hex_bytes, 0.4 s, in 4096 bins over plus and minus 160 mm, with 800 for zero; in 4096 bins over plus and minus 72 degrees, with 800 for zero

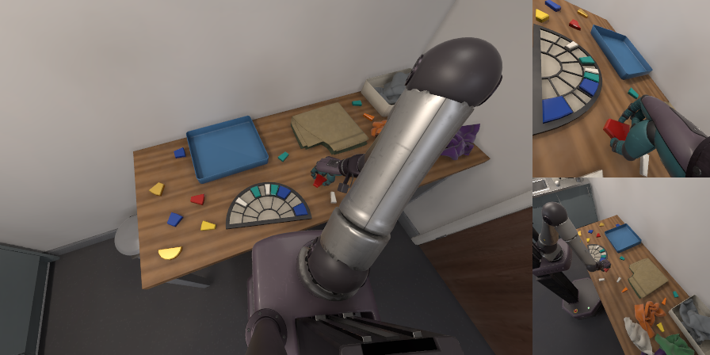R 211 727 402, -3 100 0, -78 -2 63, 18, tips 15 24 124, 15 70 125, 6 45 63, -10 42 56, -22 42 51. Base. Camera 804, 0 87 49, 100 0 0

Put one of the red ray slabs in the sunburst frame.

C46AB189C7ED81673CF70800800800800800800800800800800800800800800800800800800
